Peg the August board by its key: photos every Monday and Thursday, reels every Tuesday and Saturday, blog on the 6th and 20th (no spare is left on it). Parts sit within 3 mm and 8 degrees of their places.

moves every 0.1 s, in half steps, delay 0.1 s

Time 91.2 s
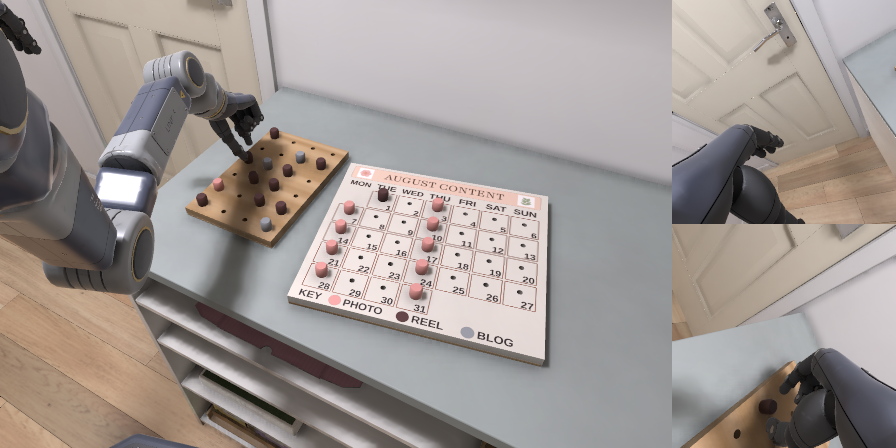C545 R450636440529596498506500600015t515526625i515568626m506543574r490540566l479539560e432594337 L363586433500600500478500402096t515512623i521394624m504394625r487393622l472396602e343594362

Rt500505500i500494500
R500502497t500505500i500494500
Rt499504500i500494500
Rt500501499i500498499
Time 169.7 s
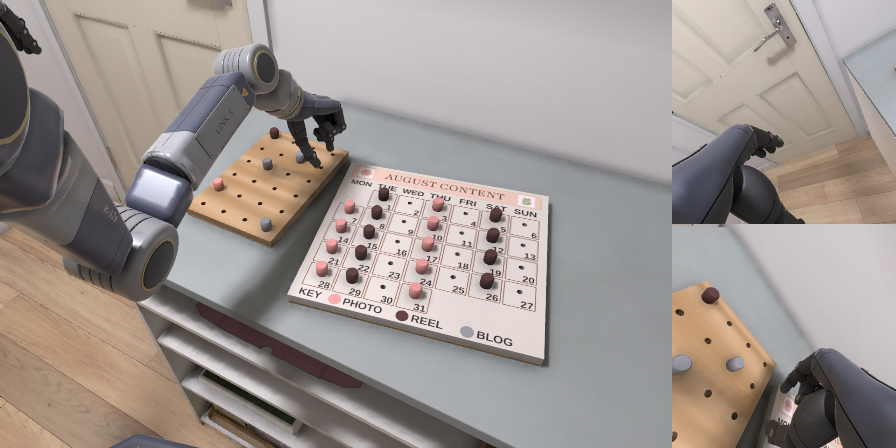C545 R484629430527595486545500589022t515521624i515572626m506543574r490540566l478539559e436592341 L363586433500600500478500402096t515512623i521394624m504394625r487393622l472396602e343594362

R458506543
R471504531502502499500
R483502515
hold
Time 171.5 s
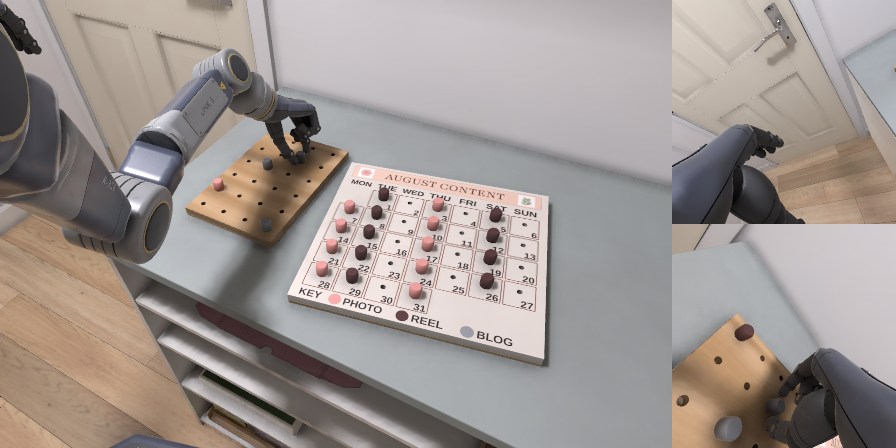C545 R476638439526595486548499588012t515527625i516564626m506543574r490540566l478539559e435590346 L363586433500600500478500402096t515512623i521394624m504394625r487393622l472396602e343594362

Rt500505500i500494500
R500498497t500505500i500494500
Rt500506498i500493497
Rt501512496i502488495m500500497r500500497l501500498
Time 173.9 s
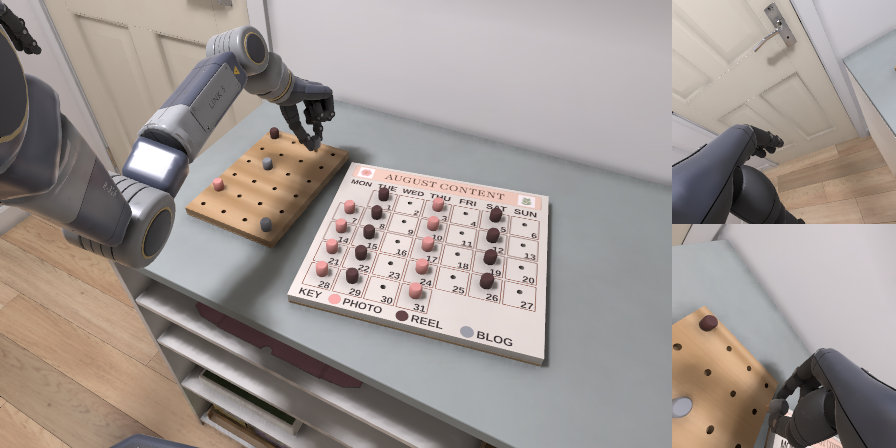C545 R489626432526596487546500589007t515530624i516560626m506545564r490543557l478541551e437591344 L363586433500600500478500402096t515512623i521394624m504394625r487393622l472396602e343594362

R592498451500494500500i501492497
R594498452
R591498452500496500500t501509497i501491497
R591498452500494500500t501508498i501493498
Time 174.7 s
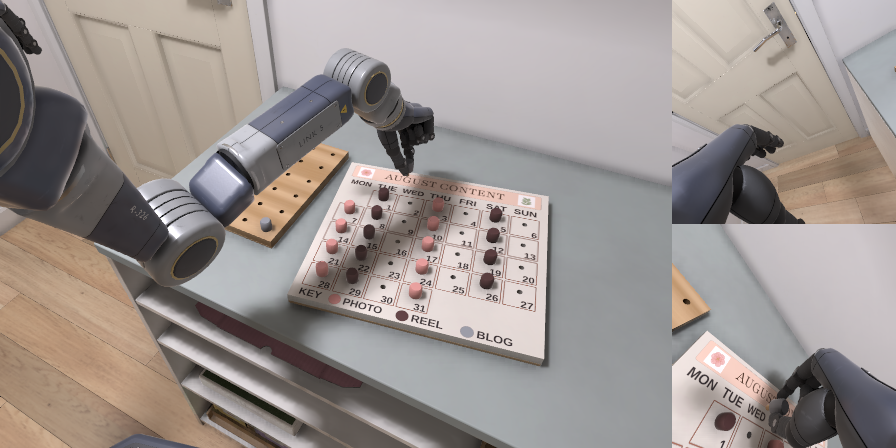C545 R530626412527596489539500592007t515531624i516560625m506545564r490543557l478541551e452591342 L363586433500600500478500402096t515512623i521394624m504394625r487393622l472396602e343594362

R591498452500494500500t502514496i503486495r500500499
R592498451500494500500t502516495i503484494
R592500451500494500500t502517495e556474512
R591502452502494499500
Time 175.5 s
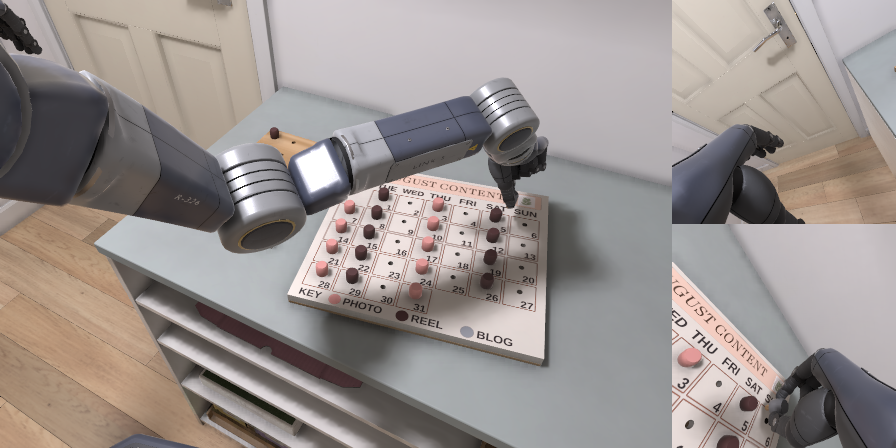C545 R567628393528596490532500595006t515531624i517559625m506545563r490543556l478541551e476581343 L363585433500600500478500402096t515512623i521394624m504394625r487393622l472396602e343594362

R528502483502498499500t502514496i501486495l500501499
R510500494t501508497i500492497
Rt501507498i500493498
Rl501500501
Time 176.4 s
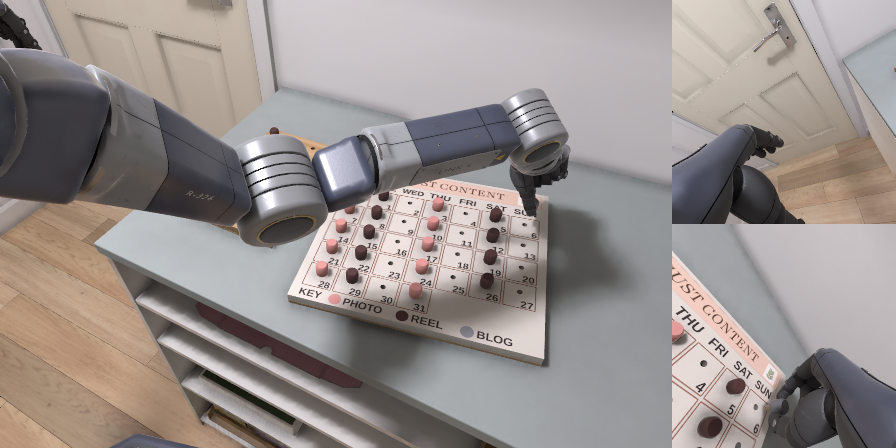C545 R571629391528596491531500595007t515530624i516560626m506545563r490543557l478541551e480579342 L363585433500600500478500402096t515512623i521394624m504394625r487393622l472396602e343594362

hold
hold
R498516501
R500532503
R500530500
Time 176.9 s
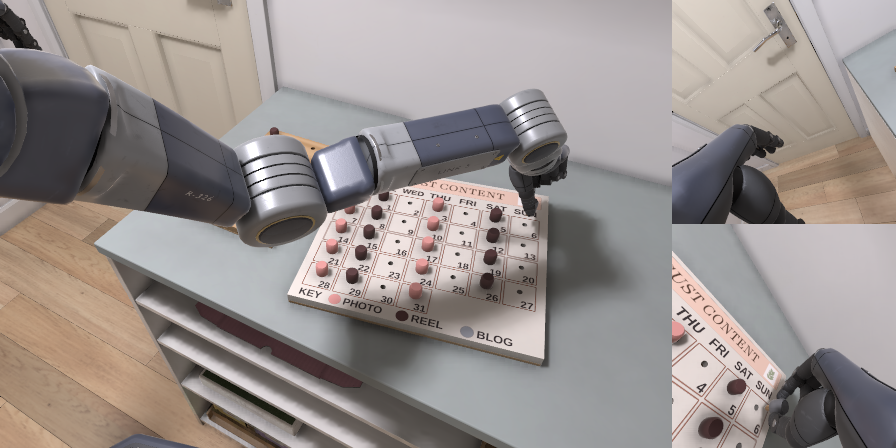C545 R571632392528596491531500595007t515530624i516560626m506545563r490543557l478541551e480579342 L363585433500600500478500402096t515512623i521394624m504394625r487393622l472396602e343594362

R499522498
R497522497
R497522497
R499514498
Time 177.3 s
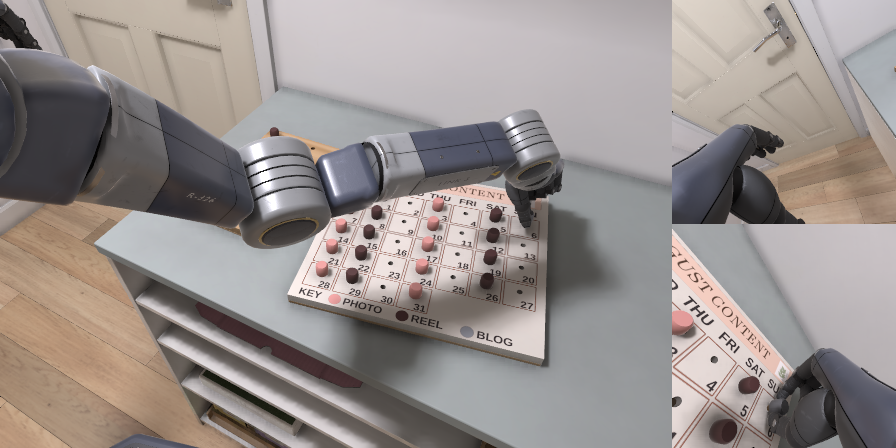C545 R571637392528596491531500595007t515530624i516560626m506545563r490543557l478541551e481579341 L363586433500600500478500402096t515512623i521394624m504394625r487393622l472396602e343594362

hold
Rt501509498i501491497
Rt502511497i502490496
Rt502513497i502488496r500501499
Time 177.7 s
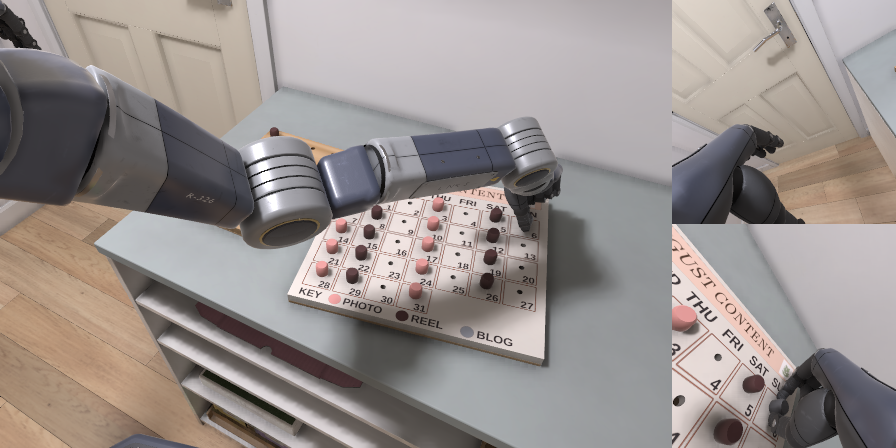C545 R571638392528596491531499595007t515530624i516559625m506545563r490543557l478541551e481579341 L363586433500600500478500402096t515512623i521394624m504394625r487393622l472396602e343594362

Rt502515496i502487496
Rt502516495i502486495
Rt502516495i502485494
Rt501508498i501493498
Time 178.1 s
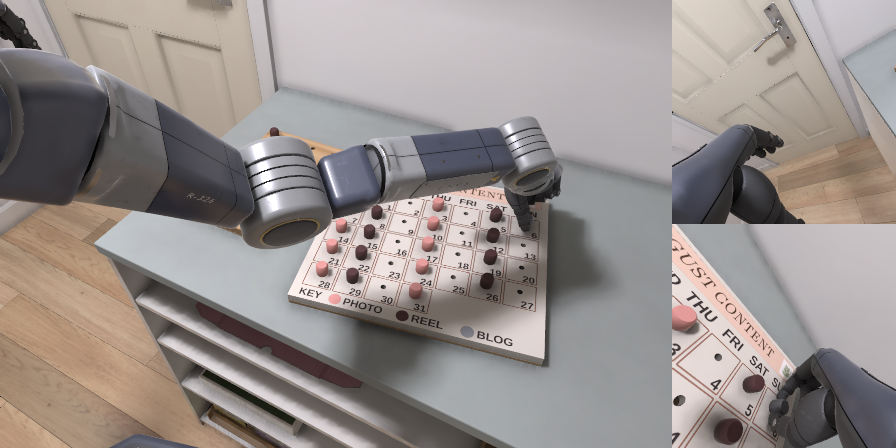C545 R571638392528596491531499595006t515531624i516559625m506545563r490543556l478541551e481579341 L363586433500600500478500402096t515512623i521394624m504394625r487393622l472396602e343594362

R496500498t500499500i500501500
R496498498t500498500i500502500
Rt500497500i500503500
R497486500t500496500i500504500
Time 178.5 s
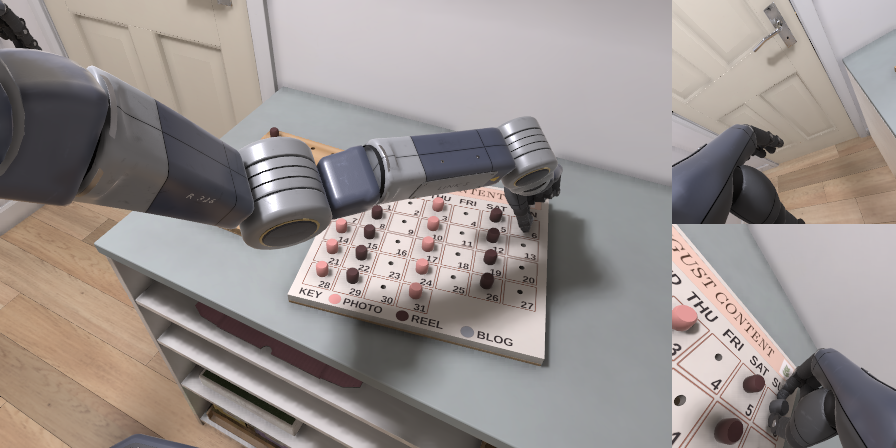C545 R571638392528596491531499595009t515529624i516561625m506545563r490543556l478541551e481579341 L363586433500600500478500402096t515512623i521394624m504394625r487393622l472396602e343594362

R496472498t500491500i499511500m500499503r500498502l500499502
R485462498t500494500m500500504r500499503l501497503
R466460498m500498506r500498507l500498505
R445466501m500499507r500500504
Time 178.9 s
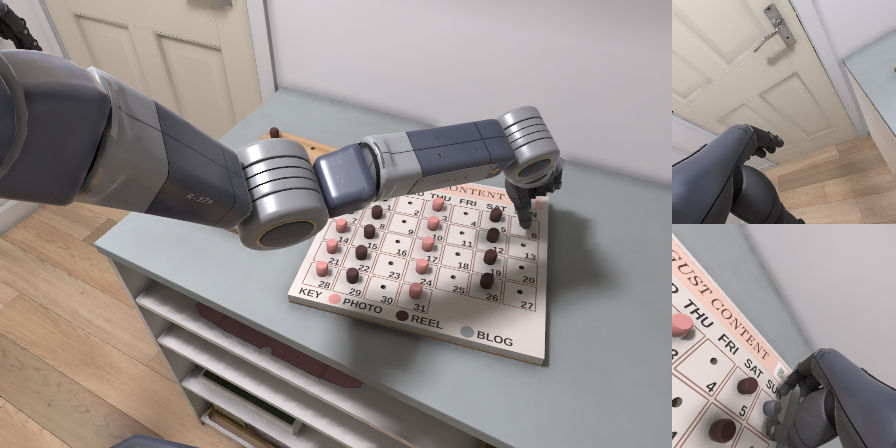C545 R569633392528596491531499595021t515522624i515571625m506544566r490542559l479539554e477582341 L363585433500600500478500402096t515512623i521394624m504394625r487393622l472396602e343594362

R425474499498502501500m500500506r500500504l500500503
R409484500m500500502r500500502e425542491
R401494499500502500500m500500502l501500502
R397498500m500500502r500500502
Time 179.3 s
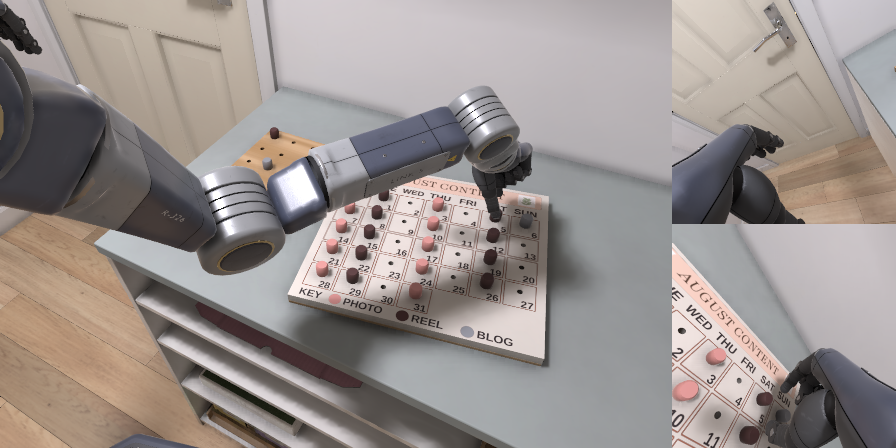C545 R552628392528596491532500595022t515521624i515572625m506543572r490541564l478539557e461591338 L363586433500600500478500402096t515512623i521394624m504394625r487393622l472396602e344594362

R394498500r500500502l500500502
R394500500498502501500r500499501
R394500500r500499501
R395500502
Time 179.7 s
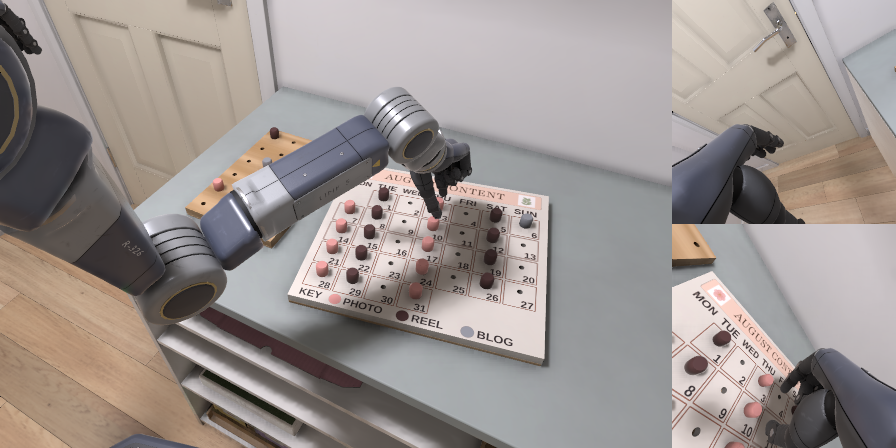C545 R529628392528595490533500594022t515521624i515572625m506543574r490541565l478539559e447599327 L363585433500600500478500402096t515512623i521394624m504394625r487393622l472396602e343594362

R397500500501502502500
R397500500
R397500500500502500500
R397500500
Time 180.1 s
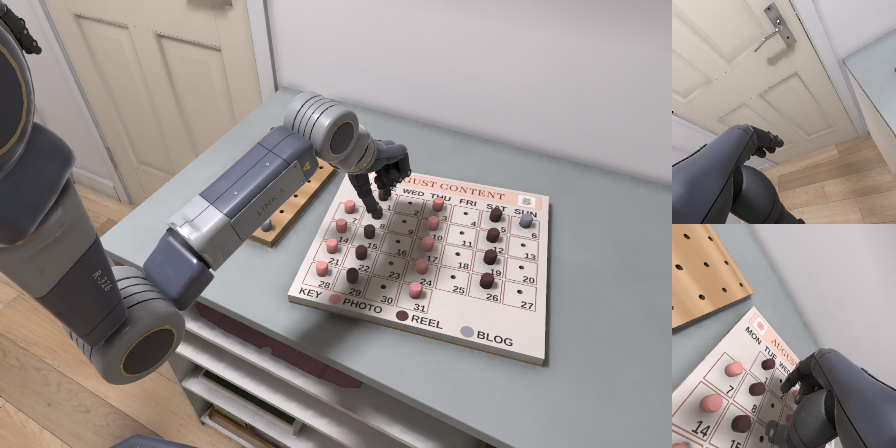C545 R507628393528596490534499594022t515521624i515572625m506543574r490540566l478539560e440602313 L363586433500600500478500402096t515512623i521394624m504394625r487393622l472396602e344594362

R395500499498502501500
R397500500
R397504500
R402506501501502502500
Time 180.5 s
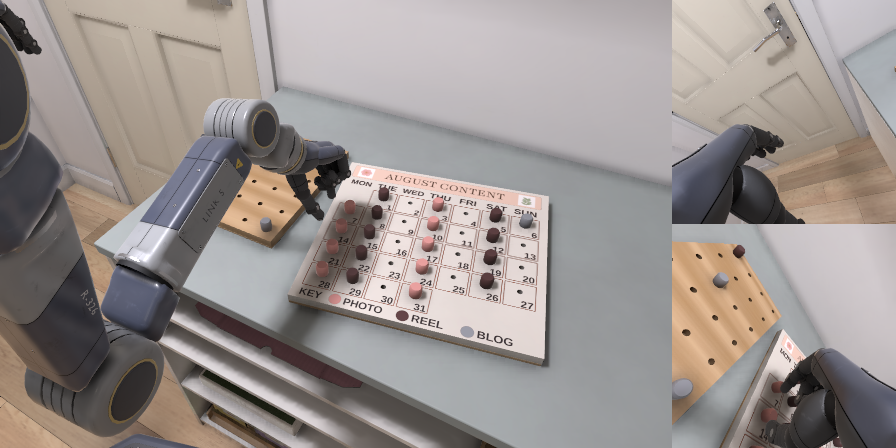C545 R484628393528595490535500594022t515521624i515572625m506543574r490540566l478539560e439603302 L363586433500600500478500402096t515512623i521394624m504394625r487393622l472396602e344594362

R413508501
R431508500
R448506498
R469504498
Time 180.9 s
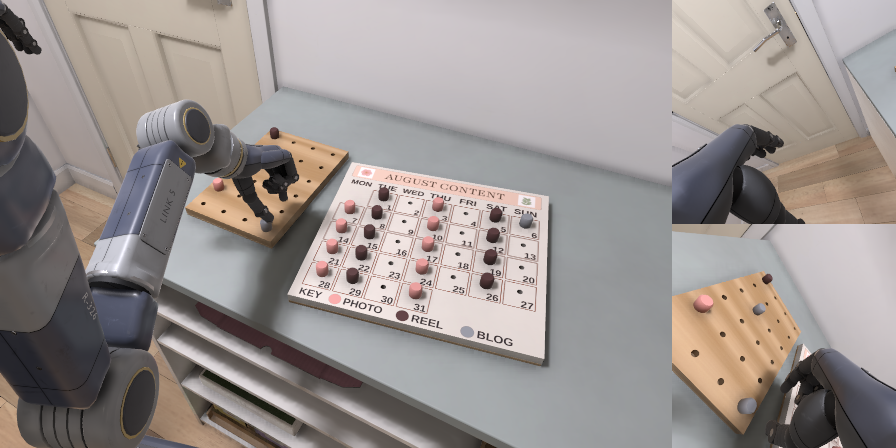C545 R466630393528596490536499593022t515521624i515572625m506543574r490540566l478539560e440602299 L363586433500600500478500402096t515512623i521394624m504394625r487393622l472396602e344594362

R486502499
hold
hold
hold
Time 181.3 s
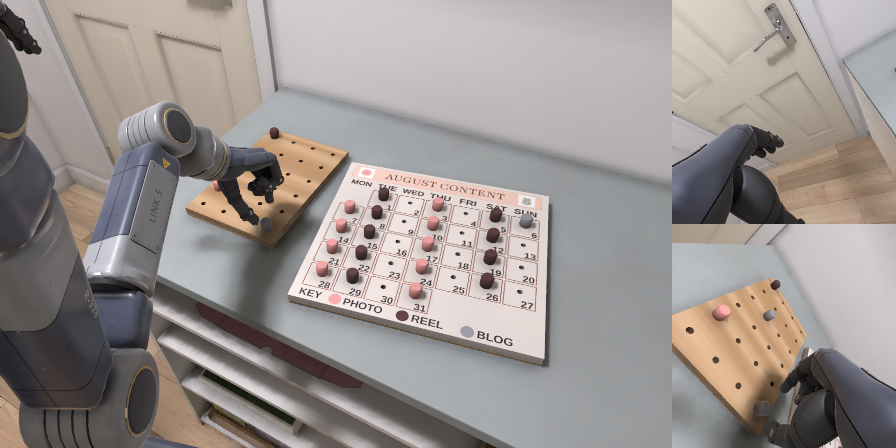C545 R463631393527596490536500593022t515521624i515572625m506543574r490540566l478539560e441602299 L363586433500600500478500402096t515512623i521394624m504394625r487393622l472396602e344594362

hold
R502500499
R503500497
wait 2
R502502499
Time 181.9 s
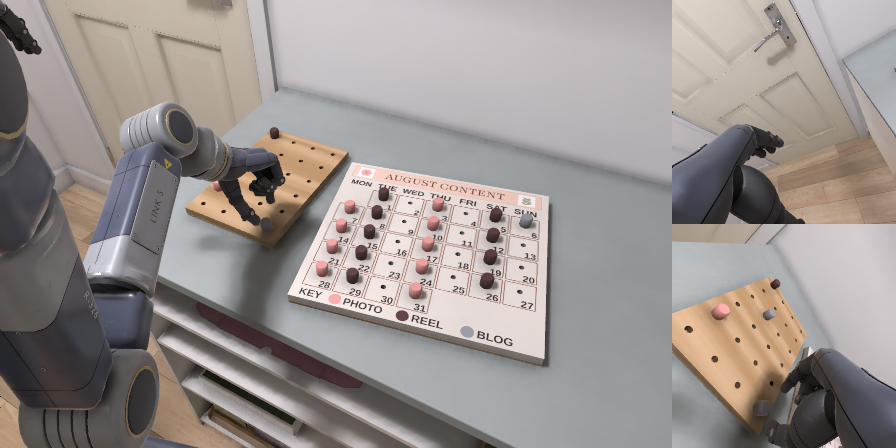C545 R464631393527596490536500593022t515521624i515572625m506543574r490540566l478539560e441602299 L363586433500600500478500402096t515512623i521394624m504394625r487393622l472396602e344594362

R502520499t500505500i500495500
R500538497
R499536498500502500500i500495500
R499524498t500504500i500495500
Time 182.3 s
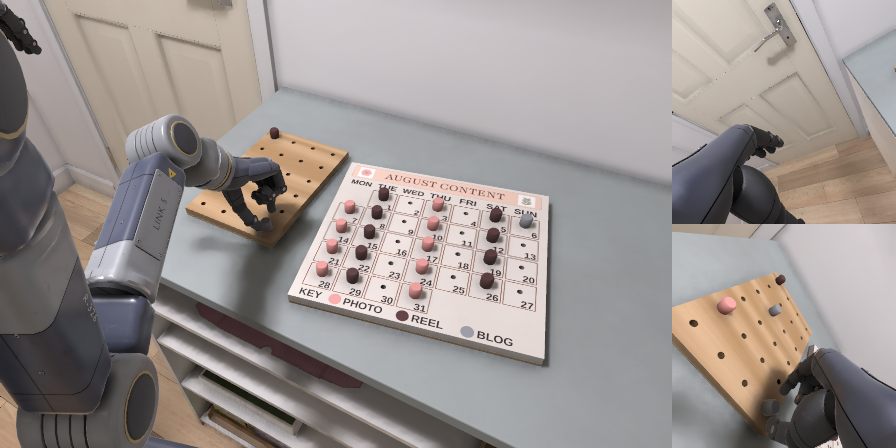C545 R464637393527596489537500593015t515526624i515568625m506543574r490540566l478539560e441602297 L363586433500600500478500402096t515512623i521394624m504394625r487393622l472396602e344594362

R499512498500500500500t500504500i500495500
Ri500495500
Rt500504500i500495500
Rt500504500i501495500
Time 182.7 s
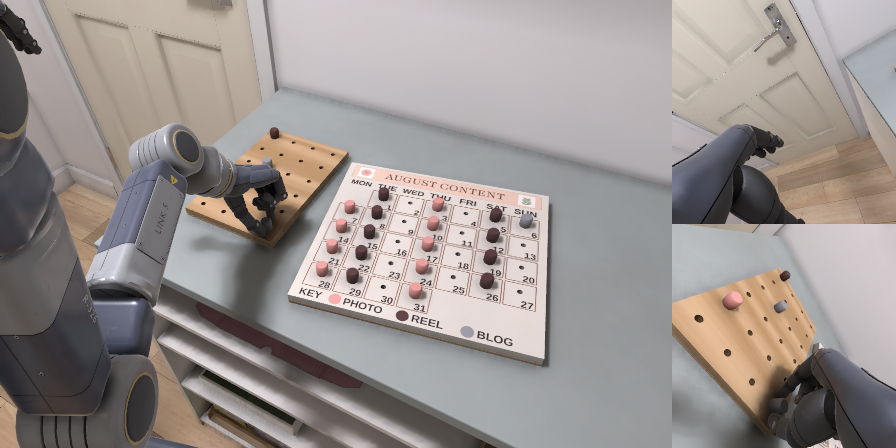C545 R464639393527596489537500593008t515530624i515562626m506543574r490540566l478539560e441602297 L363586433500600500478500402096t515512623i521394624m504394625r487393622l472396602e344594362

Rt500504500i501495500
Rt501503499i501495499
Rt501510497i502489496m500500498r500500498l501501498
Rt502516494i503484493m500500497r500500497
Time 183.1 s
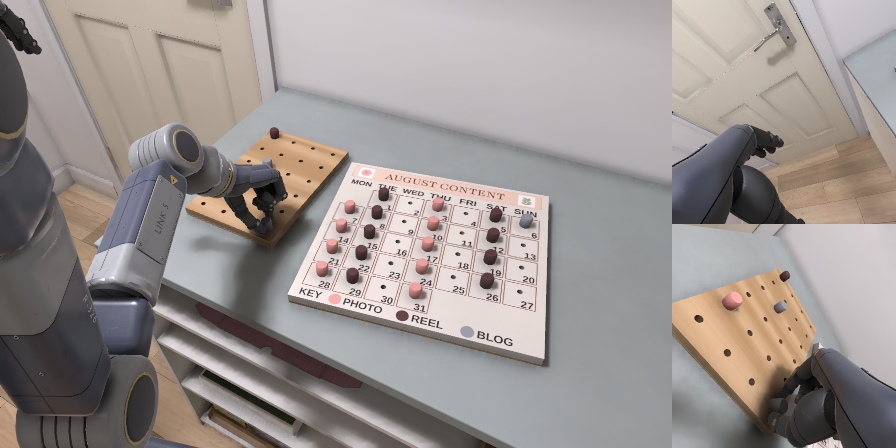C545 R464638393527596489537500593006t515530624i516560626m506543574r490540565l479539559e441602297 L363586433500600500478500402096t515512623i521394624m504394625r487393622l472396602e344594362

Rt501517495m500500497l501500497
R500490497t501518494i502484494m500500497r500500497l501500497
R500480497m500500497r500500497
R499472498t502517495m500500497l500500498
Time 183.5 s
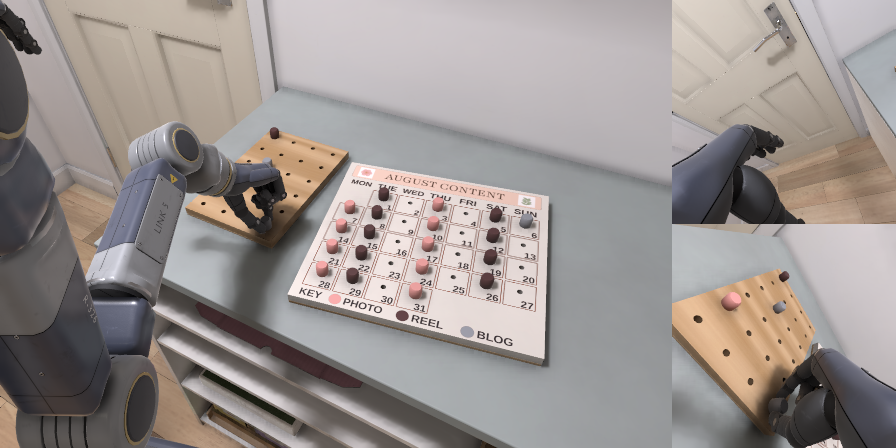C545 R464636393527596489537500593005t515532624i516560625m507543570r491540561l479540556e441602297 L363586433500600500478500402096t515512623i521394624m504394625r487393622l472396602e344594362

R502466499m500500497r500500497l500500498
R514462495
R530462492500498500500i503483494m500500497r499501497l500501498
R553470485500496500500
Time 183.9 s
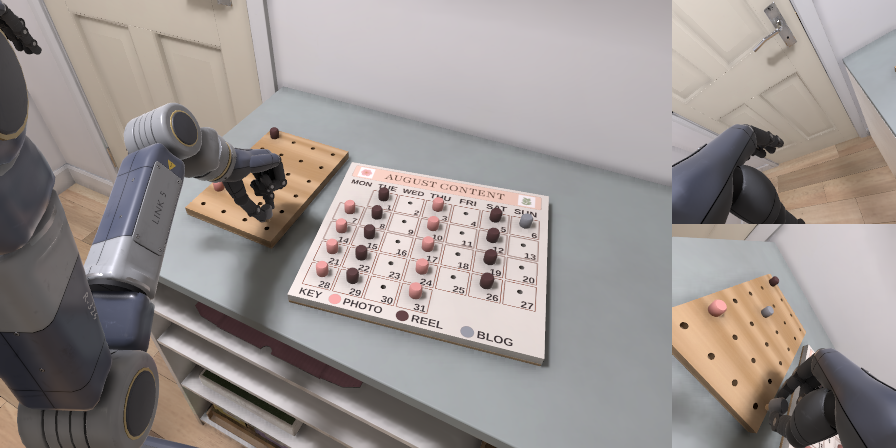C545 R467629392527596489536500593005t515532624i516560625m507543566r490540559l479540553e440602299 L363586433500600500478500402096t515512623i521394624m504394625r487393622l472396602e344594362

R574480481500496500500m500500497l500501498
R588490476500496500500
R595496475500496500500m500501498r500501499l500501499
R597498474502494499500
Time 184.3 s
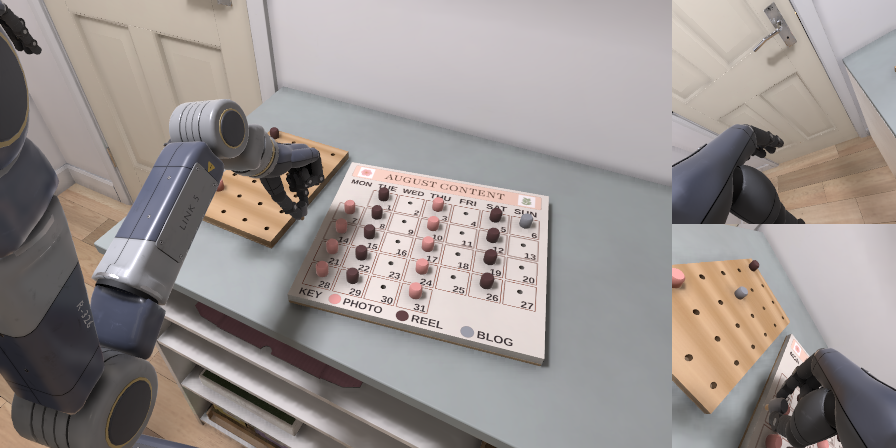C545 R485626388527596490533500594005t515532624i516560625m507544563r490541557l478541552e439602300 L363586433500600500478500402096t515512623i521394624m504394625r487393622l472396602e344594362

R597500474502494499500
R597498474500496500500t503517494m500501500r500501499
R597498474499496498500
R597498474500494497500
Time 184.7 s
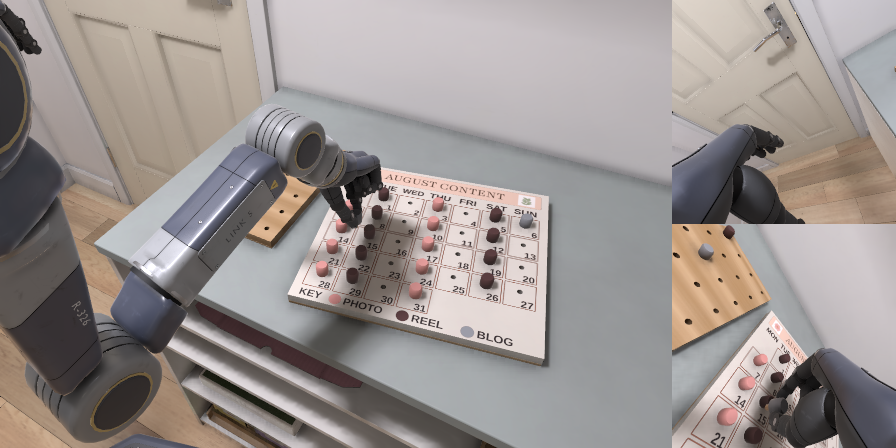C545 R507626383528596491530500595006t515532624i516560625m507545563r490542556l478542551e439602308 L363586433500600500478500402096t515512623i521394624m504394625r487393622l472396602e343594362

R597500474502494499500
R597500474500494500500e529488573
R597498474500494500500e539482575
R595498475499494498500
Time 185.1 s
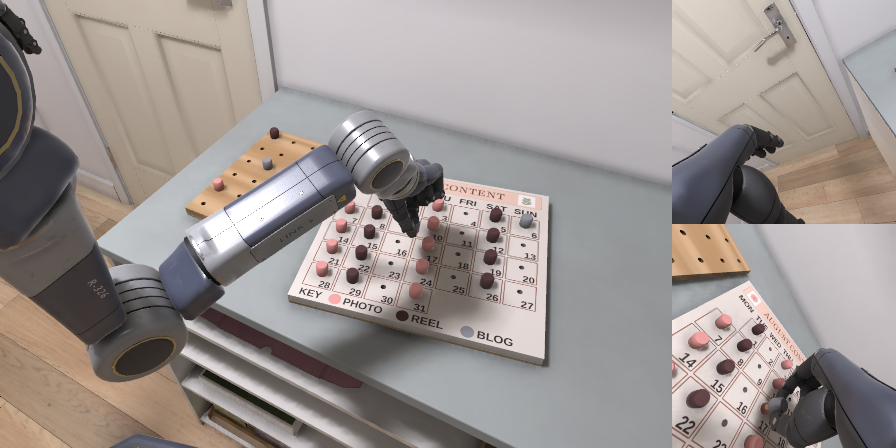C545 R528626377528596493525500597006t516532624i516560625m507545563r490542556l478542551e445600323 L363585433500600500478500402096t515512623i521394624m504394625r487393622l472396602e343594362

R597498474499496498500
R597500474500496497500
R594504474502494499500
R585506476
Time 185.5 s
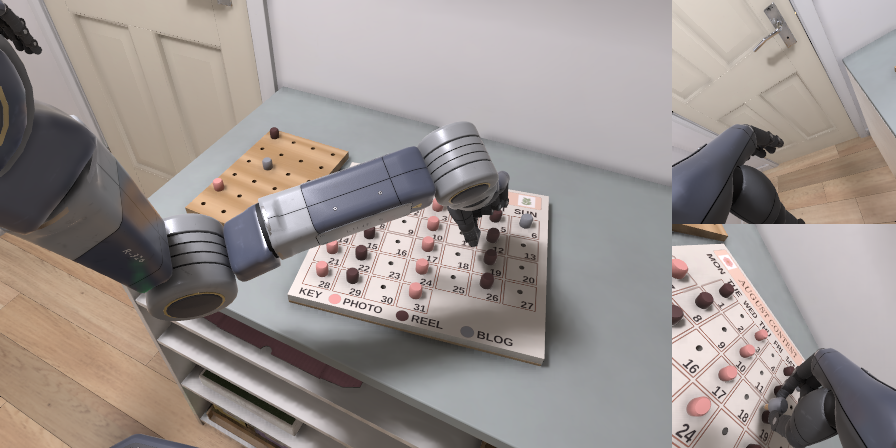C545 R550627372528596494522500598006t516532624i516560625m507545563r490542556l478542551e460594333 L363586433500600500478500402096t515512623i521394624m504394625r487393622l472396602e343594362

R572506479499496498500
R555506484
R540504488500498497500
R520500493
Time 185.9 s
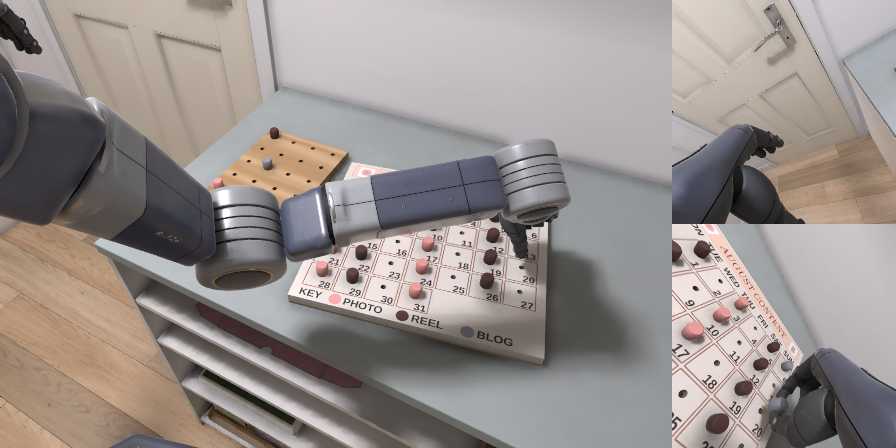C545 R563629369529596494519500598006t516532624i516560625m507545563r490542556l478542551e472588335 L363586433500600500478500402096t515512623i521394624m504394625r487393622l472396602e343594362

hold
hold
R497498500
R497500500
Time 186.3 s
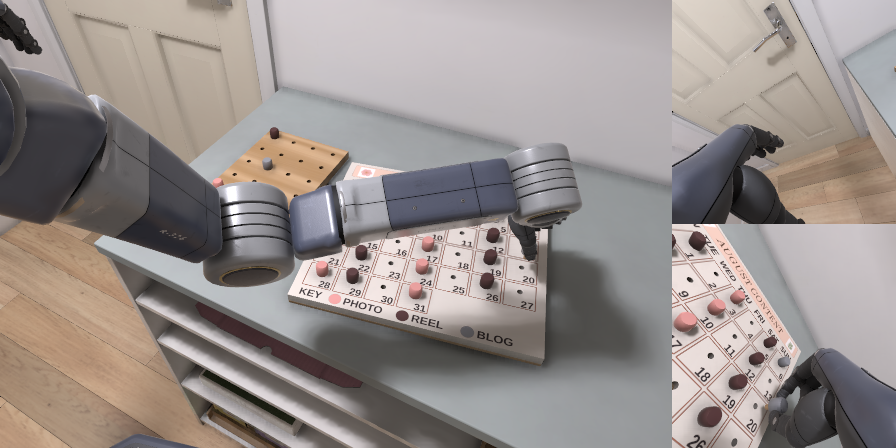C545 R564629368529595494519500598006t516532624i516560625m507545563r490542556l478542551e472588335 L363586433500600500478500402096t515512623i521394624m504394625r487393622l472396602e343594362

R498516501
R498530501
R500528500
R499520498500500500500
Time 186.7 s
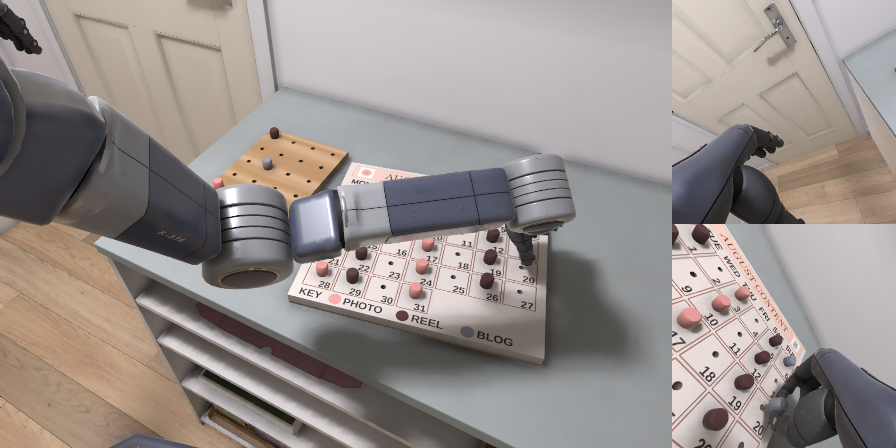C545 R564634369529596494519500598006t516532624i516560625m507545563r490542556l478542551e472588335 L363586433500600500478500402096t515512623i521394624m504394625r487393622l472396602e343594362

R499520498
R499522498
R497514500
R497504500
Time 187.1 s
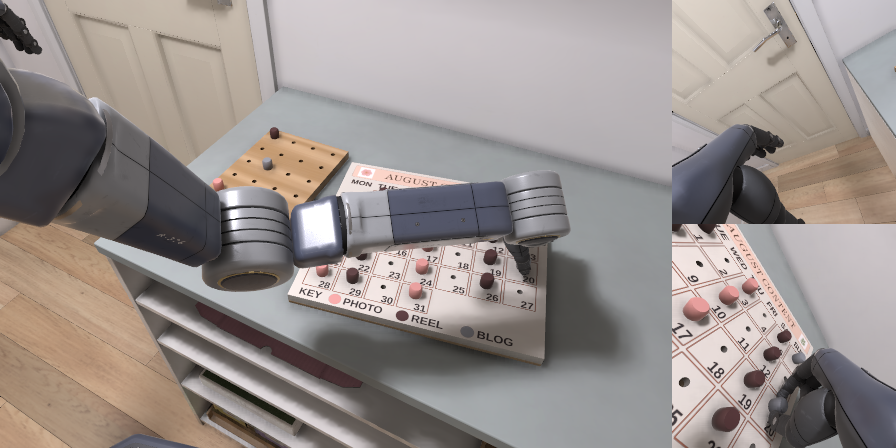C545 R564638369529596494519500598006t516532624i516560625m507545563r490542556l478542551e472588334 L363585433500600500478500402096t515512623i521394624m504394625r487393622l472396602e343594362

hold
hold
hold
hold
hold
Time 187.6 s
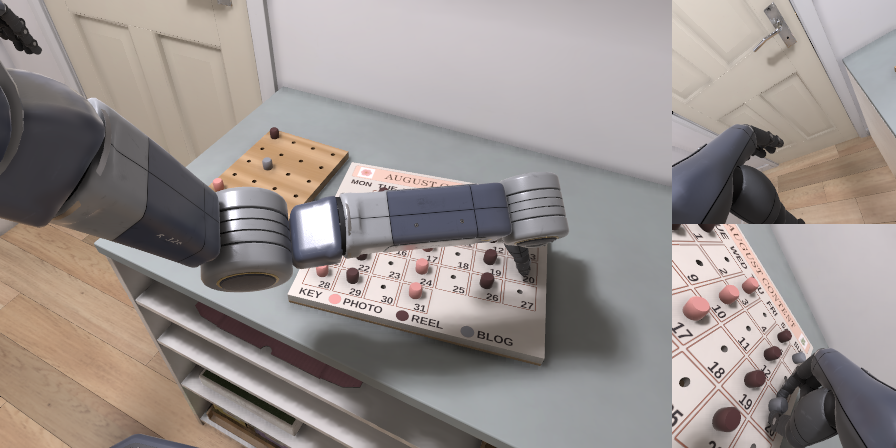C545 R564638369529595494519500598006t516532624i516560625m507545563r490542556l478542551e472589334 L363586433500600500478500402096t515512623i521394624m504394625r487393622l472396602e343594362

hold
R497500497t502512497i502487496
Rt500504499i500496499
R496498498t500499500i500501500
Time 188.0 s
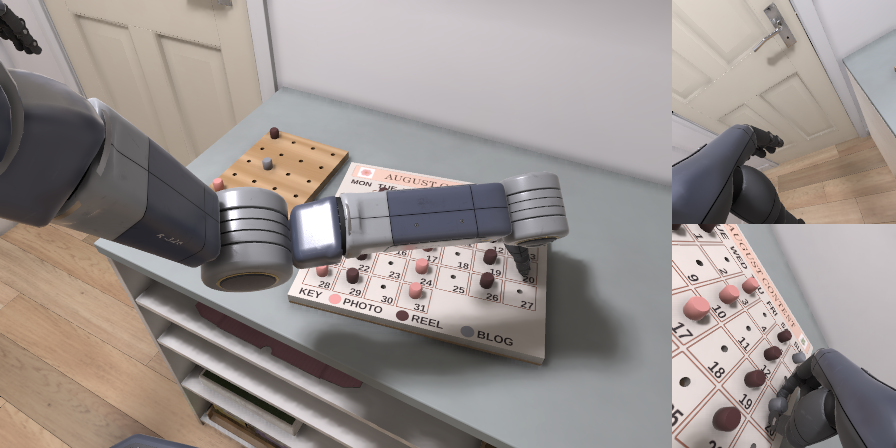C545 R564638369529595494519500598007t516532624i516560626m507545563r490542556l478542551e472589334 L363586433500600500478500402096t515512623i521394624m504394625r487393622l472396602e343594362

R497494500t500498500i500502500
R499482498t500497500i500503500
R497468497t500496500i500504500
R492456491500504500500t500488500i500512500m500498503r500500503l500499501
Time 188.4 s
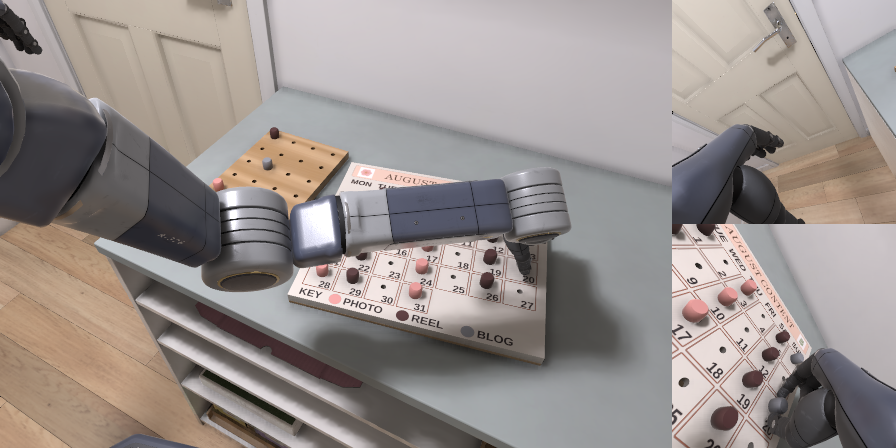C545 R564635369529596494519500598012t516528624i516564626m507545563r490542556l478542551e472589334 L363586433500600500478500402096t515512623i521394624m504394625r487393622l472396602e343594362

R486450481500510500500t499485500i499516500m500499506r500499504l501498506e484504509
R475450463500520500500m499500507r500498507l500499504
R465452448500526500500m499500506r500499504l500499503
R459450438500532500500t500498500m500500505r500501503l500500502
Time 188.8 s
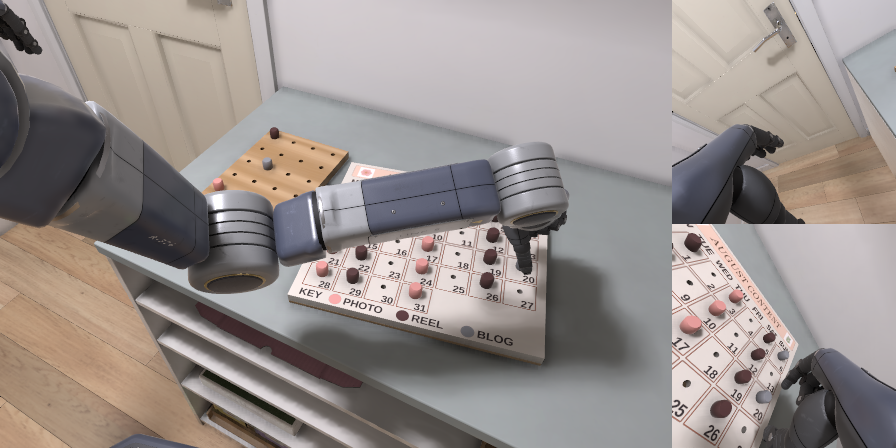C545 R559625361528595490532500595033t515514624i515579626m506544570r490541562l478540556e466592334 L363586433500600500478500402096t515512623i521394624m504394625r487393622l472396602e343594362

R456448435501534502500m500499504r500500502
R455448433500534503500r500500502
R455448433498536501500m500500501l500500502
R455452430500538500500r500500502
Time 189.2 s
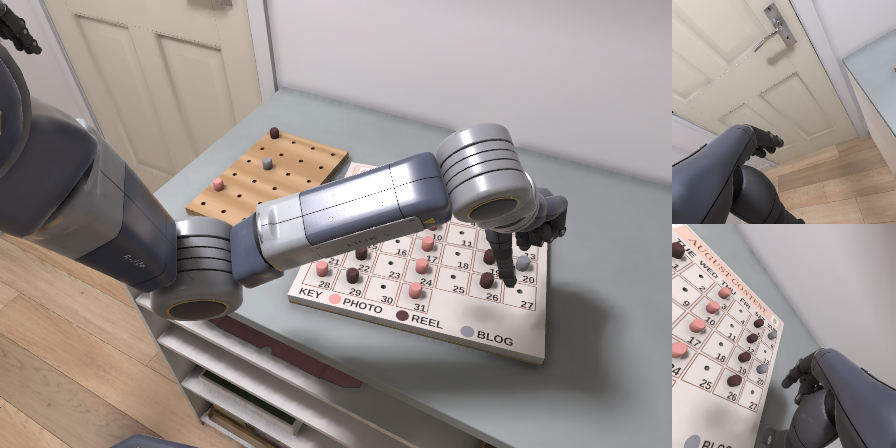C545 R550613347525596484556500583033t515513624i515580626m506543574r490541564l478540558e457596329 L363585433500600500478500402096t515512623i521394624m504394625r487393622l472396602e344594362

R455456430500536500500
R458466433498534501500r500499501l501500501
R463474439498530501500
R469482453498524501500
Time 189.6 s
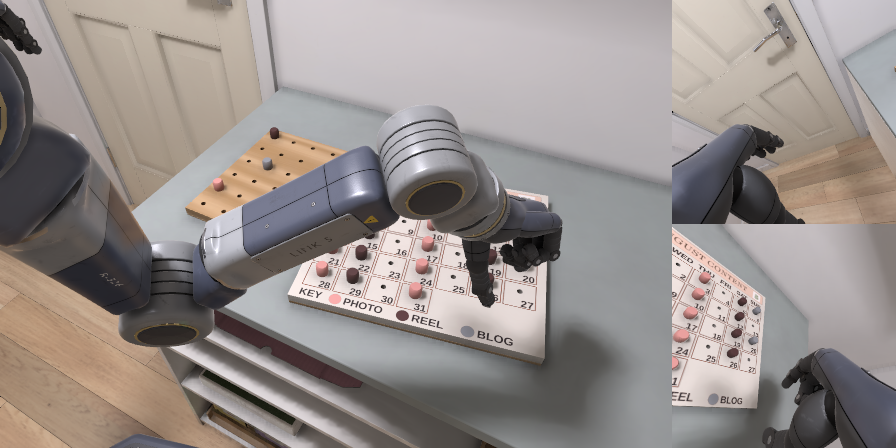C545 R540606333520596478575500566034t515513624i515580626m506544574r490540566l479540559e450599324 L363585433500600500478500402096t515512623i521394624m504394625r487393622l472396602e343594362

R477488464498518501500l500499500
R488494481500510500500
R496498493
hold
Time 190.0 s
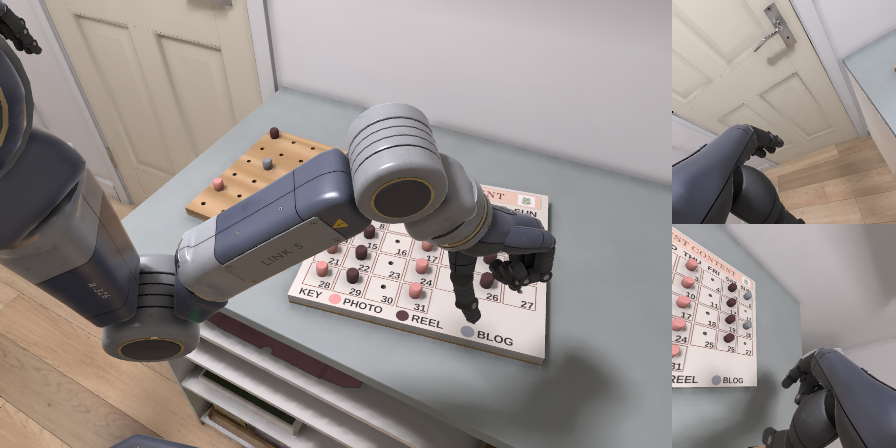C545 R537604328518595476580500560034t515513624i515580626m506544574r490540566l478539559e448600322 L363586433500600500478500402096t515512623i521394624m504394625r487393622l472396602e343594362

hold
hold
hold
hold
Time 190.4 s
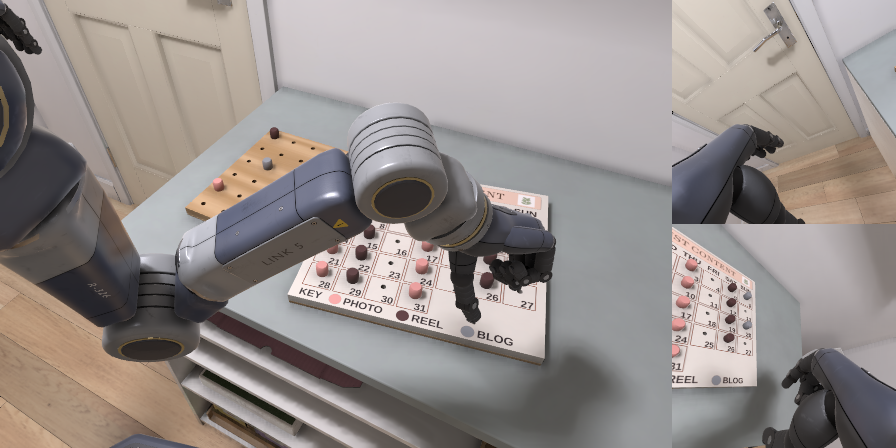C545 R537604328518595476580500560034t515513624i515580626m506544574r490540566l478539559e448600322 L363586433500600500478500402096t515512623i521394624m504394625r487393622l472396602e343594362

hold
hold
hold
hold
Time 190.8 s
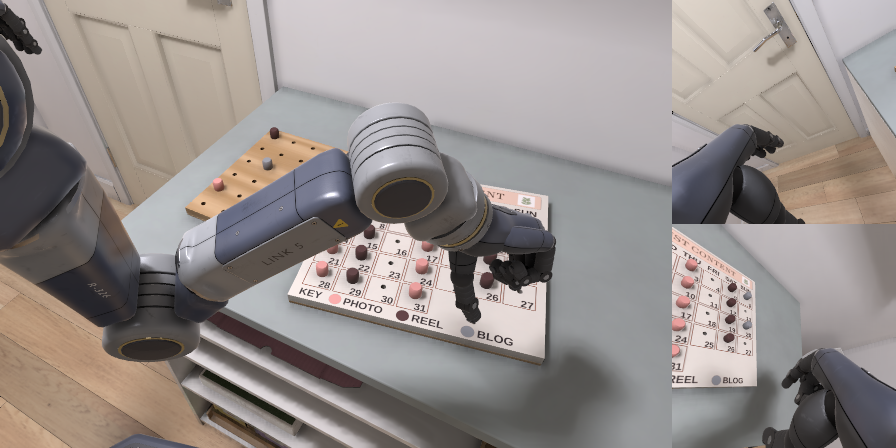C545 R537604328518595476580500560034t515513624i515580626m506544574r490540566l478539559e448600322 L363586433500600500478500402096t515512623i521394624m504394625r487393622l472396602e344594362

done
